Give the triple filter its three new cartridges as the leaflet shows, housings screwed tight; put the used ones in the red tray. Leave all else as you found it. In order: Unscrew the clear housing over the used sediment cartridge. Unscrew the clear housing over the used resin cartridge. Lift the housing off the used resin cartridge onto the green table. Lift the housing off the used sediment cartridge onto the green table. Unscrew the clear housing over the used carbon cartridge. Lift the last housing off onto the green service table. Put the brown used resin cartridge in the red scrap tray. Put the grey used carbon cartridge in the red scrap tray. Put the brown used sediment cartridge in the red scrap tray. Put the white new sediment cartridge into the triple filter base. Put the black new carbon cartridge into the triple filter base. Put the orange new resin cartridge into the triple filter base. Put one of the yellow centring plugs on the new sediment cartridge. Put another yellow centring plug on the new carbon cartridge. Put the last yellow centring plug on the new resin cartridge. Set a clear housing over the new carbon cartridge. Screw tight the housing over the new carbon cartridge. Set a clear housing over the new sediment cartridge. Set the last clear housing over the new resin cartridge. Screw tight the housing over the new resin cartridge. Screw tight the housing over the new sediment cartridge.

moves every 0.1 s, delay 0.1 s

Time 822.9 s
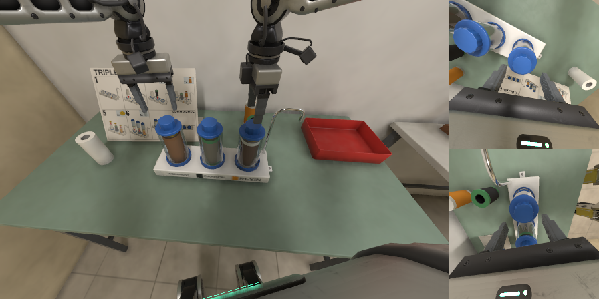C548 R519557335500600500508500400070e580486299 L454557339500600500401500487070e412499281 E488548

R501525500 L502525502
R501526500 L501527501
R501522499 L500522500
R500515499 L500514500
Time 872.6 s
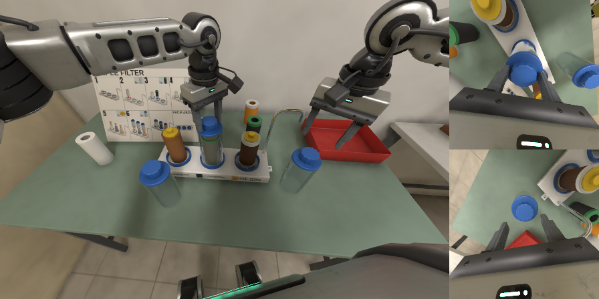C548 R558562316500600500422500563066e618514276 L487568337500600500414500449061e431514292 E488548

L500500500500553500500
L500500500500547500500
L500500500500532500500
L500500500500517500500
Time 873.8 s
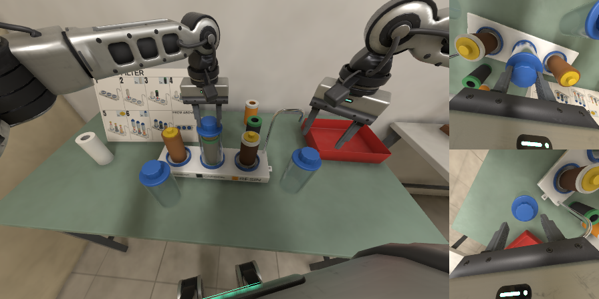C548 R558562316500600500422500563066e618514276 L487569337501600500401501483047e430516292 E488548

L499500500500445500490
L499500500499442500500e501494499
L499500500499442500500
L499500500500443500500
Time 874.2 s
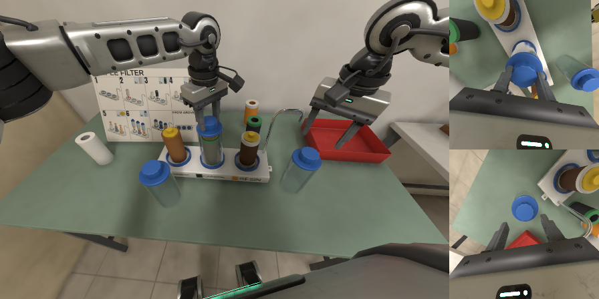C548 R558562316500600500422500563066e618514276 L487568337501600500449501414047e431513292 E488548

L498500500499443501500
L498500500499442500500
L498500499499442500500
L498500499499442500500
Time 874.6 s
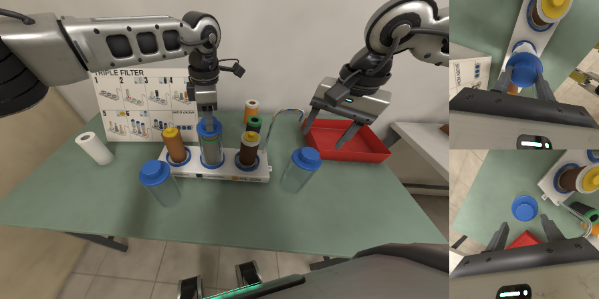C548 R558562316500600500422500563066e618514276 L487568337500600501533501405047e431512291 E488548

L498500499499442500500
L498500499499443500500e502491498
L499500499499443500500
L499500499499442500500
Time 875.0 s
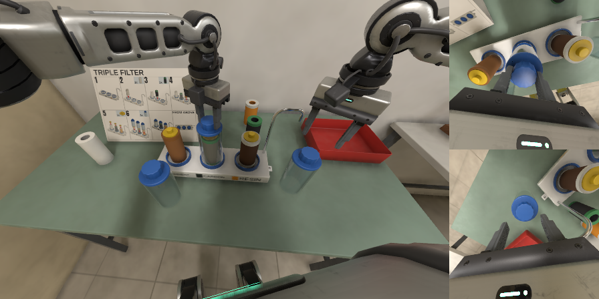C548 R558562316500600500422500563066e618514276 L487568338500600501593501464047e432508291 E488548

L499500499499442500500
L499500498499443499500
L499500498500443499500
L499500498500442499500
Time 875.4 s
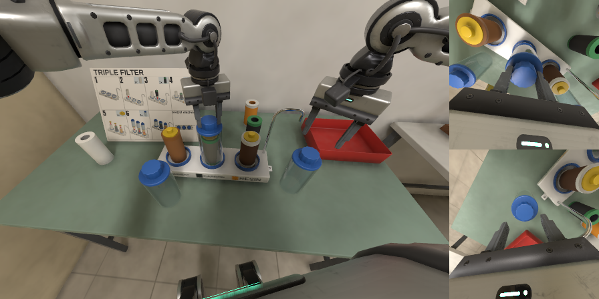C548 R558562316500600500422500563066e618514276 L487568337499600500587501549047e433505290 E488548

L500500499500442499500
L500500499500443499500
L500500499500444499500
L500499499500447500500
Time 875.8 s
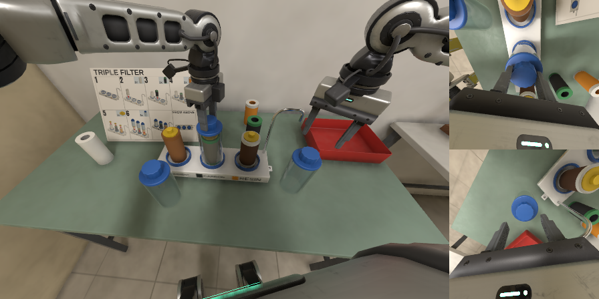C548 R558562316500600500422500563066e618514276 L487568337500600500519500598047e434503289 E488548

L501498500500454500500
L501496500500469500500
L500495500500483500500
L500497500500493500500
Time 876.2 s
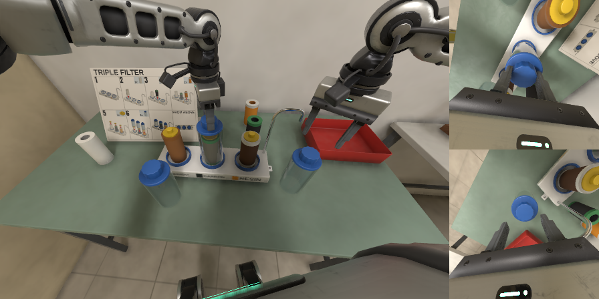C548 R558562316500600500422500563066e618514276 L487567337500600500470500595047e435500289 E488548

hold
hold
L500494500
L500485499
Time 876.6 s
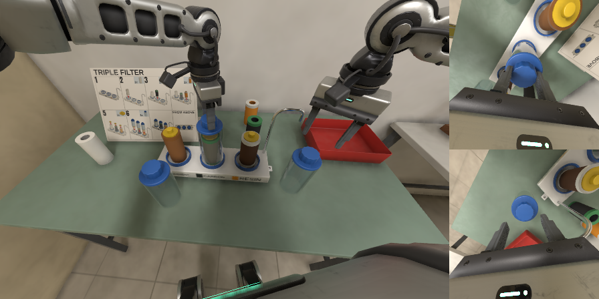C548 R558562316500600500422500563066e618514276 L487566337500600499468500595047e435500288 E488548

L500466500
L500449500
L500439499
L500436499
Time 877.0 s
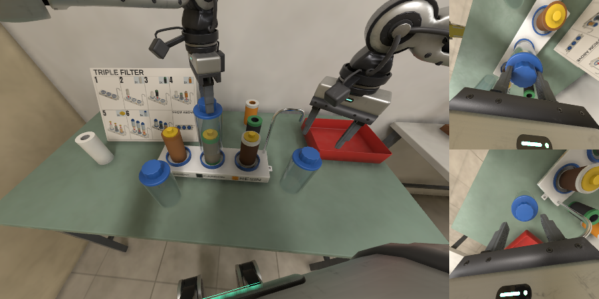C548 R558562316500600500422500563066e618514276 L487546337500600499468500595047e437492285 E488548

L498438499501502500500
L494445497501506500500
L481464491500516500500
L466484486500528500500
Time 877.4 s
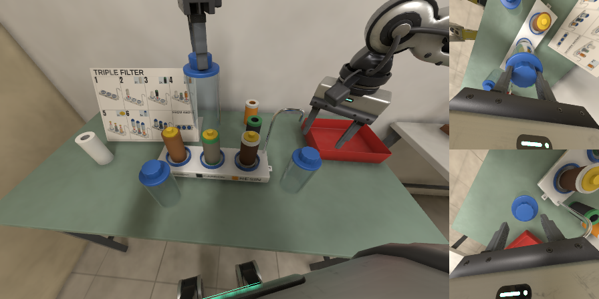C548 R558562316500600500422500563066e618514276 L483523335500600500480500598047e438485281 E488548

L454498482500537500500e449494487
L450505479499541500500
L449508478499543500500
L449509478499544500500
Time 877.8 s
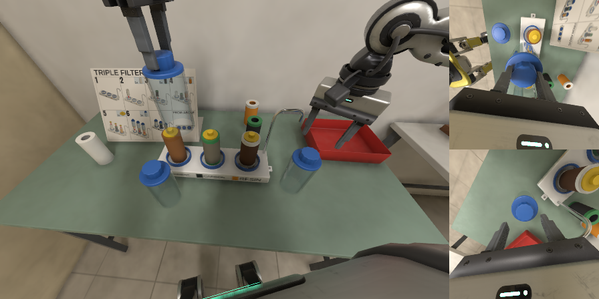C548 R558562316500600500422500563066e618514276 L462525327500600500540500592047e415485274 E488548

L449508478500544500500
L449508477500543500500
L449509477500543500500
L450509478499543500500
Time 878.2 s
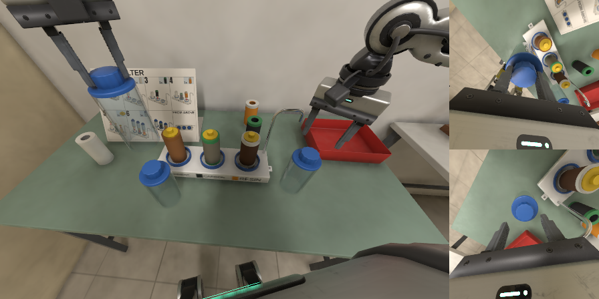C548 R558562316500600500422500563066e618514276 L439529316500600501588499548047e394493263 E488548

L454514481499540500500e469519473
L461522484500534500500
L476537489500521501500
L489551495500510501500
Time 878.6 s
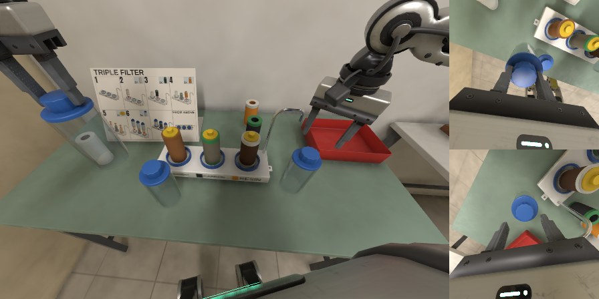C548 R558562316500600500422500563066e618514276 L423539309500600500600500501047e382502253 E488548

L497560499
L500561500
L500553500e495517499
L500543500
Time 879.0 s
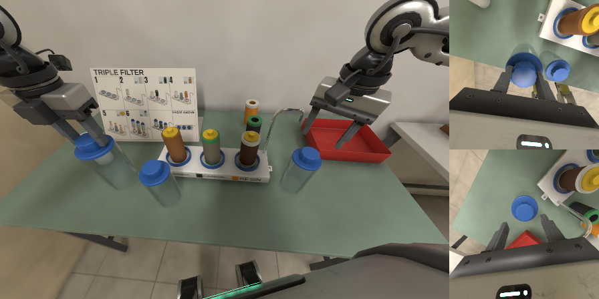C548 R558562316500600500422500563066e618514276 L422565309500600500600500498047e378513252 E488548

L501526500
L500512499
hold
L500500500
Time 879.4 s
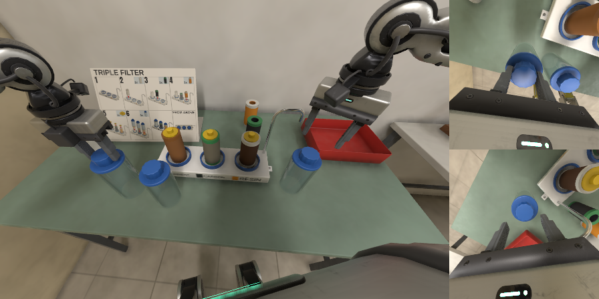C548 R558562316500600500422500563066e618514276 L422573309500600500600500498047e378515252 E488548

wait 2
L500500500
L500503500
L500508500
L500512500
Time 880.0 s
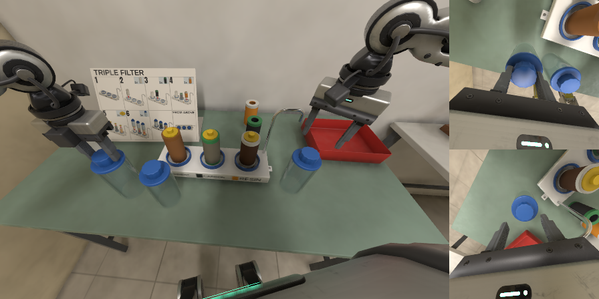C548 R558562316500600500422500563066e618514276 L422574309500600500600500498047e378516252 E488548

L500513500
L500512500
L500508500
L500503500
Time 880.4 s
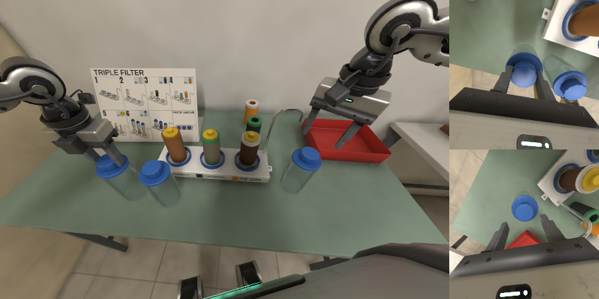C548 R558562316500600500422500563066e618514276 L422580309500600500600500498047e378518252 E488548

hold
L500500500
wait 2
R499495500500501500514 L500501500500500500520
R498490501500503500500 L500500500
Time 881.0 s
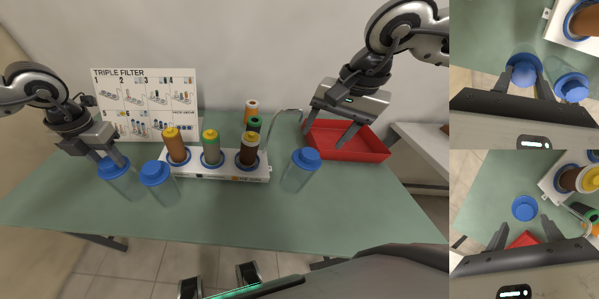C548 R558561316500600500423500563066e618514276 L422580309500600500600500498052e378518253 E488548

R492486504499513501500 L500494500
R484484507498524502500e489482512 L500485500
R477488510497534503500e486480515 L498468502500501500500
R473495513497540504500e485484516 L494453505500502499500
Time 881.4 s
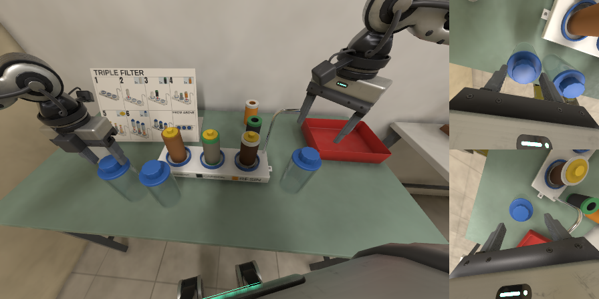C548 R552555319497600498448500585080e614508281 L422573309499600500600501498067e378516252 E488548

R471498514498543506500e486487514 L484451514499505499500
R471498514499544506500e487488512 L472458524499509500500
R471498515500544505500e486488512 L463465532500512500500
R471498515501544505500e486488511 L459471535500513500500
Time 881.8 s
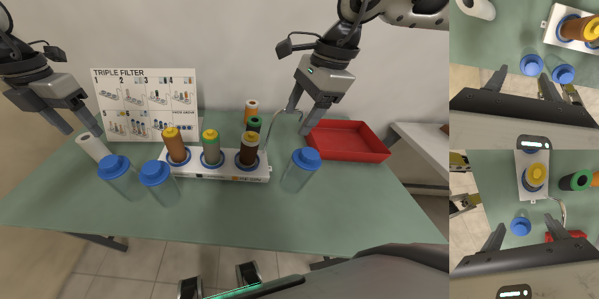C548 R539554325488599501511500599080e607502287 L410554319501600500599499485067e380510254 E488548

R471498516502544506500e485486510 L465482530500511501500
R472498516503544505500 L474492522501508501500
R473497516504544504500 L485501512
R474499515505543504500 L494505505500501501500
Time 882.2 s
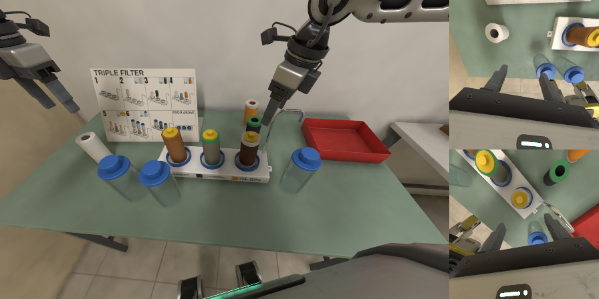C548 R526554332486598514571500571080e598495292 L399549329501600500596500473067e384508260 E488548

R478509513504537504500e476485510
R484520511503528503500
R491530506502516501500
R497535502501507500500
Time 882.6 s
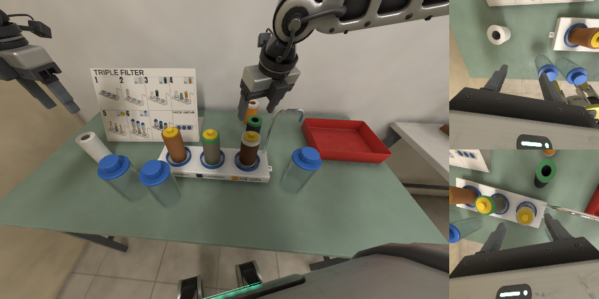C548 R519561336491597524594500535080e589491298 L398550329500600500596500473067e384508260 E488548

R500526500
R500513500
hold
hold
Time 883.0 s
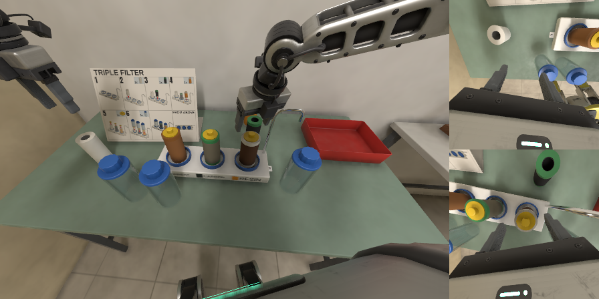C548 R519569337491597524594500533080e588494300 L398550329500600500596500473067e384508260 E488548

hold
R500502500
R500506499
R500516499e501512506
R500525500e501518509
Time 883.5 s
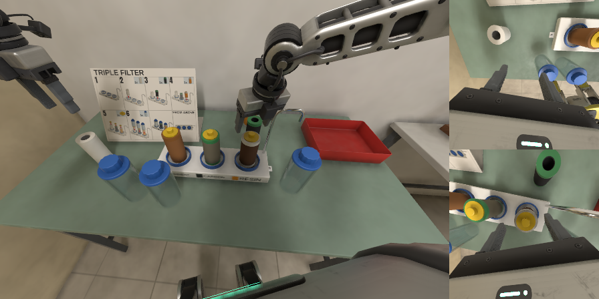C548 R519571336491597524594500534080e588496301 L398550329500600500596500473067e384508260 E488548

R500530500
R500530500e499519509
R500526500e501521508
R500520500
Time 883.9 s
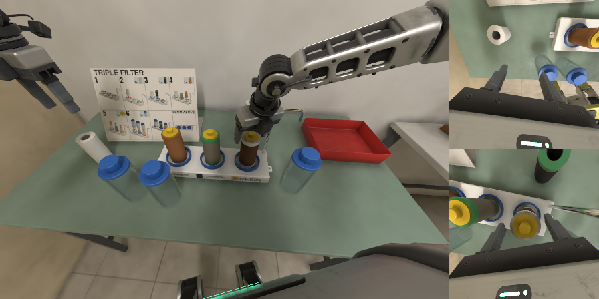C548 R519584336492597524594500534080e588505305 L398550329500600500596500473067e384508260 E488548

R500512500
R500505500
R500502500
hold
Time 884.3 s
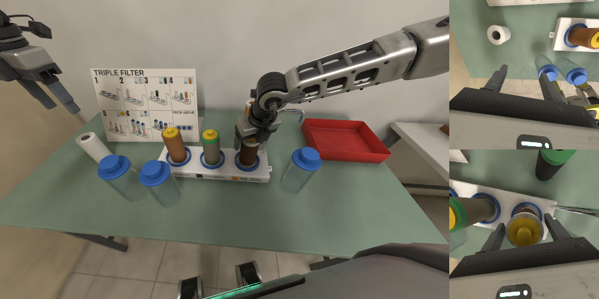C548 R519588336491597524594500534080e587507306 L398550329500600500596500473067e384509260 E488548

hold
hold
R500499500500500500460
R500499500500500500460
R500500500500500500460
